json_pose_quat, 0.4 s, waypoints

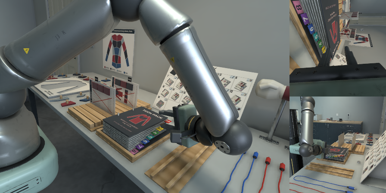R 418 -231 111, 24 93 -28, -1 29 96, 37. Camera 12 -493 349, 71 62 -33, 68 -73 8
{"arm": {"position": [0.418, -0.231, 0.111], "rotation": [0.099, 0.065, 0.796, 0.593], "gripper": 0.037}}

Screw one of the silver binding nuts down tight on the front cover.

{"arm": {"position": [0.479, -0.221, 0.120], "rotation": [0.076, -0.078, 0.893, 0.438], "gripper": 0.038}}
